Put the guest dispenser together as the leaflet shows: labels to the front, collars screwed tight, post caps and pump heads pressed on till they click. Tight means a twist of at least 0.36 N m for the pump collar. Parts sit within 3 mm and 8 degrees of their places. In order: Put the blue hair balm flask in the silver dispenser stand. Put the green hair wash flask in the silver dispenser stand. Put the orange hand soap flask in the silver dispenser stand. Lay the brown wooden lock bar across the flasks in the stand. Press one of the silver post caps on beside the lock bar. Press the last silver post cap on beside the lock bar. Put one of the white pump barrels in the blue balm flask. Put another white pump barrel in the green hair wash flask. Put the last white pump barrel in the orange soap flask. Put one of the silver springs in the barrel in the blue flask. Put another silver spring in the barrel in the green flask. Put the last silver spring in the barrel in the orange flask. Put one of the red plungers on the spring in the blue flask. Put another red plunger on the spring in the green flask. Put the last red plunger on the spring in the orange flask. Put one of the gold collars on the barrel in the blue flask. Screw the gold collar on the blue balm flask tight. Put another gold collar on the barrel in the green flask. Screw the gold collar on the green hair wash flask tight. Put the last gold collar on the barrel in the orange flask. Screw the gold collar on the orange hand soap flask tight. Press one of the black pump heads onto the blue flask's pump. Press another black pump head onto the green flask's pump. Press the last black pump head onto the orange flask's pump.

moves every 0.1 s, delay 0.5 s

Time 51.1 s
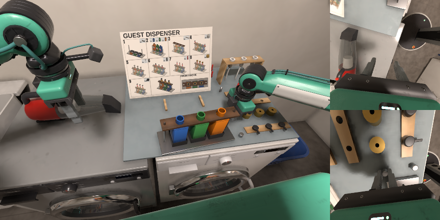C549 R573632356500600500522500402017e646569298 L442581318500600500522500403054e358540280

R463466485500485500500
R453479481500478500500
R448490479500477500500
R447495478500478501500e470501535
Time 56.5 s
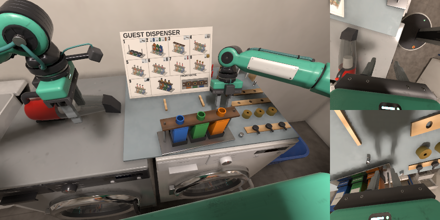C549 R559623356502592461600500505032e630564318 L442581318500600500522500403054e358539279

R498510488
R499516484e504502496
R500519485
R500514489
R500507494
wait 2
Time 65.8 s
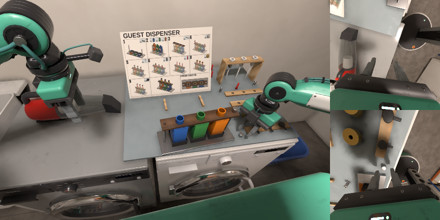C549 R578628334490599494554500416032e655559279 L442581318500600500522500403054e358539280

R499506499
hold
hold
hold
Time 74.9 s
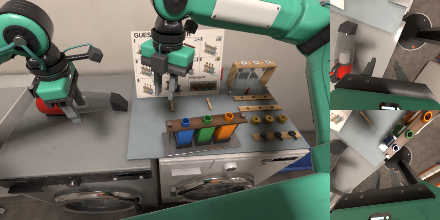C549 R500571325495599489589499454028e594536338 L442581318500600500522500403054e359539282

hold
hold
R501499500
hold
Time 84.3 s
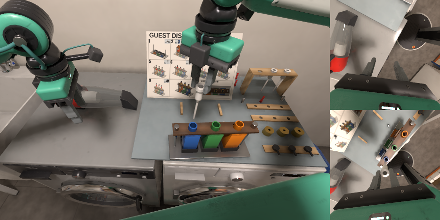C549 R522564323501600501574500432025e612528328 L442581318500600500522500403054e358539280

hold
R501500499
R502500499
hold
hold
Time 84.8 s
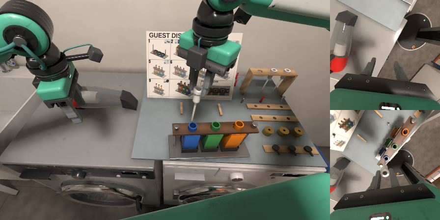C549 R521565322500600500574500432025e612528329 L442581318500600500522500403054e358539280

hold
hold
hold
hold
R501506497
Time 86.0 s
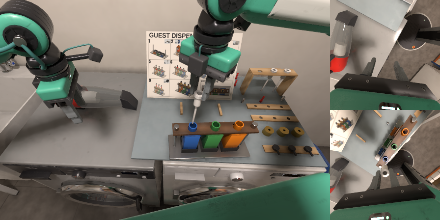C549 R522569322500600500574500432025e612530329 L442581318500600500522500403054e358539280

R500521498
R500511499
R500507499
R500508499
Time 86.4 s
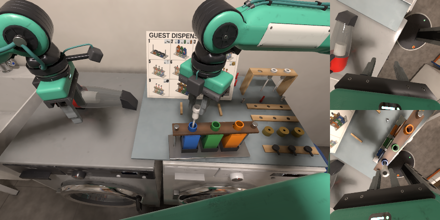C549 R522582321500600500574500432025e614537330 L442581318500600500522500403054e358539279

R501511499
R501513498
R500513498
R500512499
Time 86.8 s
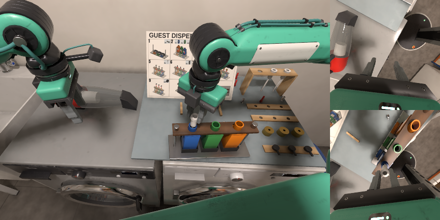C549 R522591321500600500574500432025e614541330 L442581318500600500522500403054e358539279

R500511499
R500508499
R500504499
R500501499500499500500
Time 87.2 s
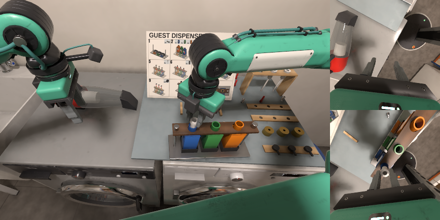C549 R522596321500600500574500432025e614544331 L442581318500600500522500403054e358539279

hold
hold
R500501499500500500515
R500501499500500500513
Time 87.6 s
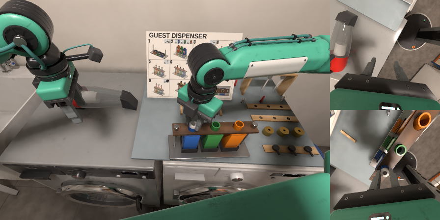C549 R522600321500600500573500432025e614546331 L442581318500600500522500403054e358539279

hold
hold
hold
R501496499
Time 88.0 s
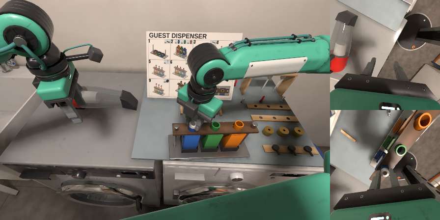C549 R522600321500600500574500433028e614546331 L442581318500600500522500403054e358539280

R502492500
R511485508
R523480517
R535484525
R542494530e537503470
R545499532
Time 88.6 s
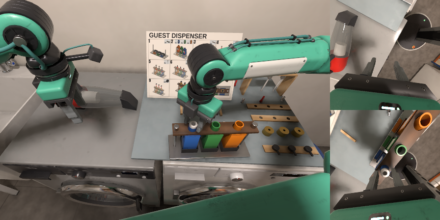C549 R522600321500600500574500433038e614546331 L442581318500600500522500403054e358539279

R544500532
R543499532
R543499533
R544500533
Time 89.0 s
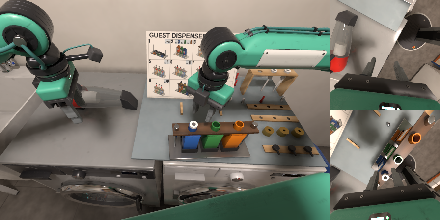C549 R531593328500600500574500433038e623545324 L442581318500600500522500403054e358539279

R544500532
R544499532e511500484
R543499532
R543499533
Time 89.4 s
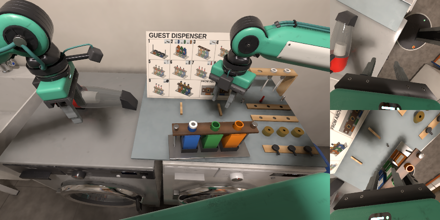C549 R549593342500600500574500433038e637548312 L442581318500600500522500403054e358539279

R543499532
R543499532
R543499532
R543499533
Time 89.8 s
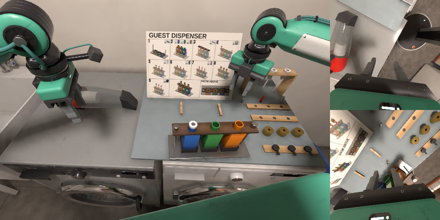C549 R568593356500600500574500433038e643550303 L442581318500600500522500403054e358539279

R543498533e496496506
R543498533
R542498532
R542499532
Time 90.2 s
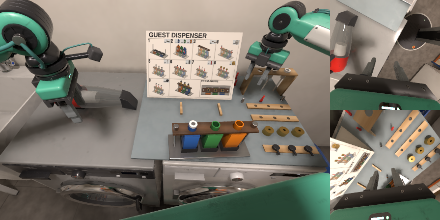C549 R586593370500600499574500433038e645551300 L442580318500600500522500403054e358539279

R540499531
R530504524
R519509515
R508508507
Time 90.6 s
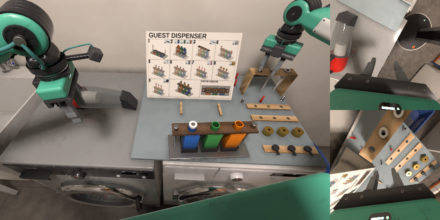C549 R605593385499600499574500433038e644551301 L442581318500600500522500403054e358539279

R501503501
R498500499
hold
hold
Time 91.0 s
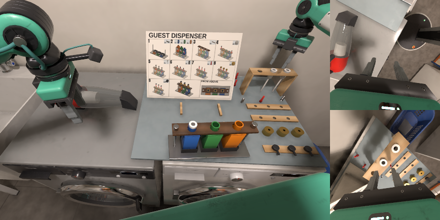C549 R621594397499600499574500433038e641551306 L442581318499600500522500403054e358539279

R499499499
hold
hold
hold
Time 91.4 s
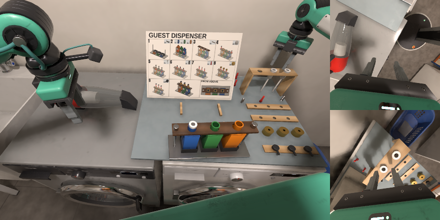C549 R624597399499600500574500433038e640552307 L442581318500600500522500403054e358539279

hold
R498498499
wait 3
R498502499
R497506500
R496512500501499499500
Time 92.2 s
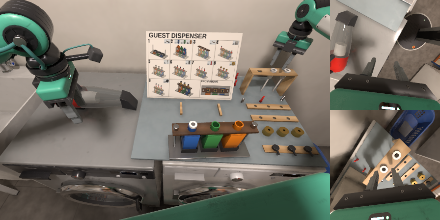C549 R623597399500600500574500433038e640552307 L442581318500600500522500403054e358539279

R497514500
R499510499500500500500
R500505499
hold
hold
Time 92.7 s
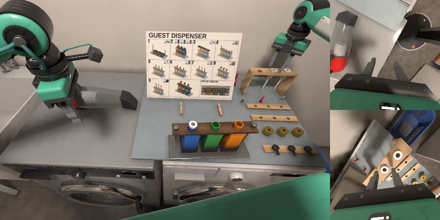C549 R623599400500600500574500433038e640552308 L442581318500600500522500403054e358539279

hold
R499498498500500500476
hold
hold
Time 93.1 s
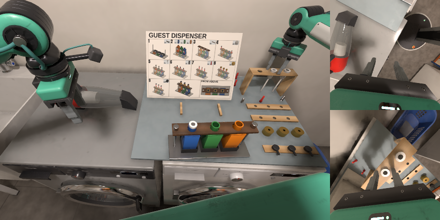C549 R622603400500600500574500433038e640554308 L442581318500600500522500403054e358539279

hold
R499497499
R499493499
R499481499e497491503
R499463499
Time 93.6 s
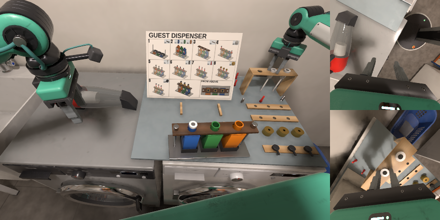C549 R622603400500600500574500433025e640554308 L442581318500600500522500403054e358539279

R498449499
R498444499
R496446497
R492452492
R482465483e501489496
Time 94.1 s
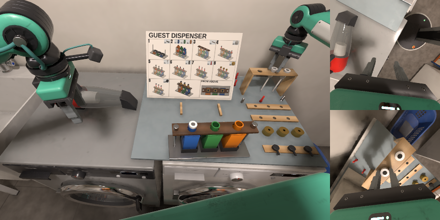C549 R622600400500600500574500433025e639552308 L442581318499600500522500403054e358539279

R470481471e508495489
R462492463e511502486
R459496460e510504487
R458496461e508501488
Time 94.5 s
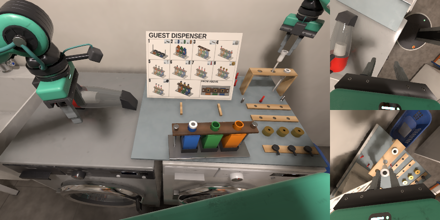C549 R622579399500600500574500433025e638546310 L442581318500600500522500403054e358539279

R458496461
R458496461
R458496460
R459495460499500501500
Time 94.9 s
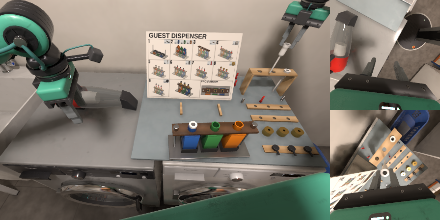C549 R611569389501600501574500433025e641544305 L442581318500600500522500403054e358539279

R459496460
R458496461
R458496461e496494506
R458495460e494491508
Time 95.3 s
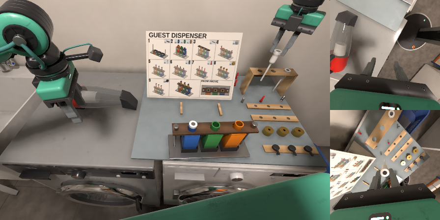C549 R594567373501600501574500433025e644544301 L442581318500600500522500403054e358539279

R458495460e491489511
R458496460
R458496460499500501500
R458495460
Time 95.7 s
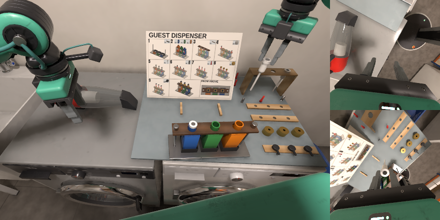C549 R578566357501600501574500433025e644544301 L442581318500600500522500403054e358539280

R459495461
R464499466e480485519
R473504474e484489514
R483506483
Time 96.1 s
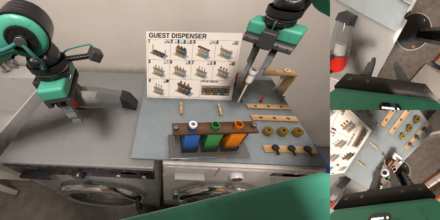C549 R561565341501600501574500433025e641540305 L442581318500600500522500403054e358539280

R492505491
R498503497
hold
hold
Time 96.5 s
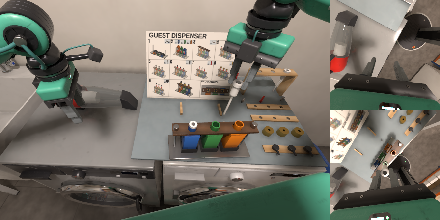C549 R545564326501600501574500433025e633534312 L442581318500600500522500403054e358539280

hold
hold
hold
hold
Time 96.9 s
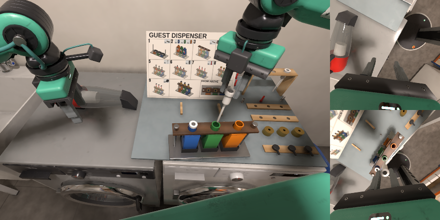C549 R541566321500600500574500433025e630532315 L442581318500600500522500403054e358539280

R501500499
hold
hold
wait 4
R499505498
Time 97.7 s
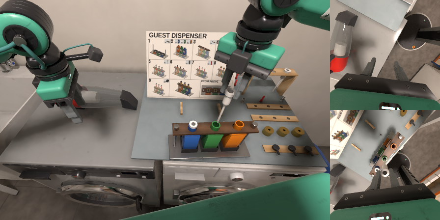C549 R541566322500600500574500433025e631533314 L442581318500600500522500403054e358539280

R499513498
R499521499
R500526499
R500531499
R500532498e504512500
R500531498
R500527498
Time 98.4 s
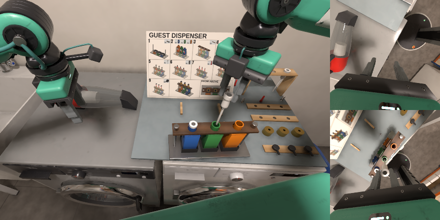C549 R541570321500600500574500433025e631534315 L442581318500600500522500403054e358539280

R500519499
R500510499
R500507499
R500508498
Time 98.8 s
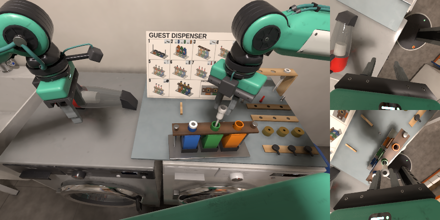C549 R541583321500600500574500433025e632540315 L442581318500600500522500403054e358539279

R500510498
R500512499
R500513499
R500513499
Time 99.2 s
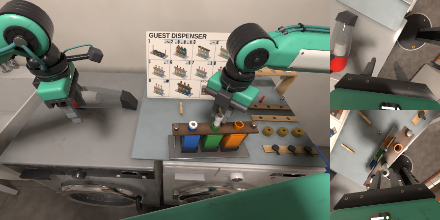C549 R541591322500600500574500433025e633543315 L442581318500600500522500403054e358539280

R500511498
R500508498
hold
hold
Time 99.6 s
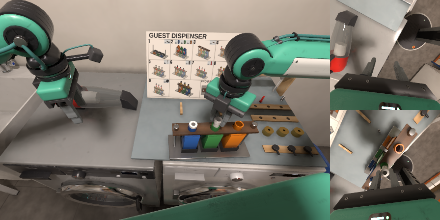C549 R541596322500600500574500433025e633546315 L442581318500600500522500403054e358539280

R500501499500500500514
R500501499500500500513
hold
hold
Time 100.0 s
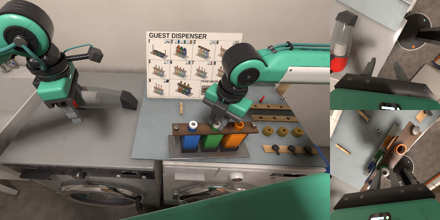C549 R541600322500600501574500433025e633548315 L442581318500600500522500403054e358539280

R499498499
R499495499
R501492500
R511485507
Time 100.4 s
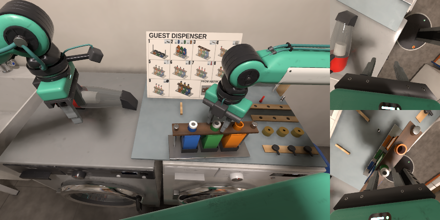C549 R541601322500600501574501433038e633548315 L442581318500600500522500403054e358539280

R522480516
R533485524e522500473
R540494529e523504470
R542499532e520506472
R543500532
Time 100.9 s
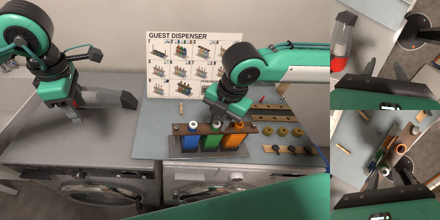C549 R541599322500600501574500433038e633548315 L442581318500600500522500403054e358539280

R543500532
R542499532
R542499532
R542500532
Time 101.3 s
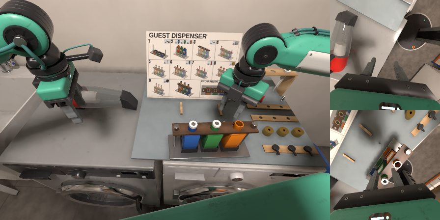C549 R553593331500600500574501433038e642548305 L442581318500600500522500403054e358539280

R542500532
R542499532
R542499532
R542499532
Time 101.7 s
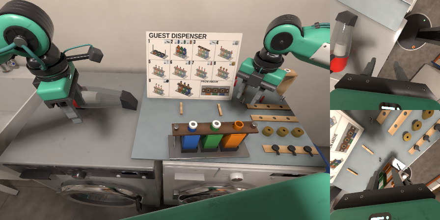C549 R571593345499600500574500433038e648551295 L442581318500600500522500403054e358539280

R542499532e497497505
R542499533e496497508
R541498533e494498512
R541499532e492496515
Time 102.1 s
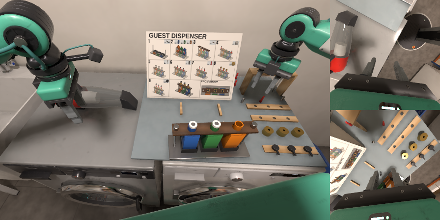C549 R589594359499600500574500433038e650552290 L442581318500600500522500403054e358539280

R542498532
R542498532
R541499532
R538499531
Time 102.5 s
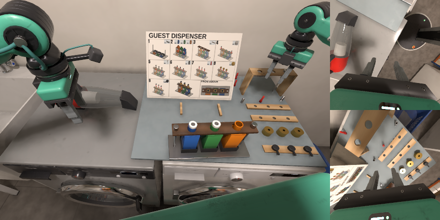C549 R607593373499600500574500433038e650552291 L442581318500600500522500403054e358539280

R528504523501500498500
R517509514
R507508506
R501503502
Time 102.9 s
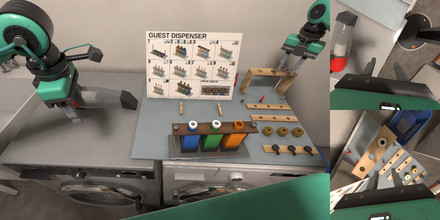C549 R625593387499600499574501433038e647551297 L442581318499600500522500403054e358539279

hold
hold
hold
hold
